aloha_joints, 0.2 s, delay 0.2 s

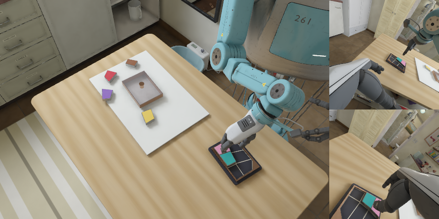R joints 33 0 -37 96 -23 -115 75, 485 -134 930, -1 -1 -100, 61 -79 0, 27, tips 15 18 125, 15 76 126, 6 44 74. L joints -1 45 -31 132 47 -46 73, 308 69 939, -21 -85 -49, -93 2 36, 96, tips 15 12 123, 21 -106 124, 4 -106 125. Torso joints 373. Base. Camera 900 -203 1667, -53 -19 -82, -33 94 0
[-0.021, 0.785, -0.542, 2.299, 0.816, -0.811, 1.278, 1.00, 0.015, 0.012, 0.123, 0.021, -0.106, 0.124, 0.004, -0.106, 0.125, 0.580, 0.006, -0.640, 1.670, -0.393, -2.008, 1.310, 0.28, 0.015, 0.018, 0.125, 0.015, 0.076, 0.126, 0.006, 0.044, 0.074, 0.373, 0.000, 0.000, 0.000]

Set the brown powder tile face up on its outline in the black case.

[-0.021, 0.782, -0.544, 2.301, 0.810, -0.816, 1.281, 1.00, 0.015, 0.012, 0.123, 0.021, -0.106, 0.124, 0.004, -0.106, 0.125, 0.579, 0.006, -0.638, 1.672, -0.395, -2.012, 1.314, 0.29, 0.015, 0.018, 0.125, 0.015, 0.076, 0.126, 0.006, 0.044, 0.073, 0.373, 0.030, 0.052, -0.082]
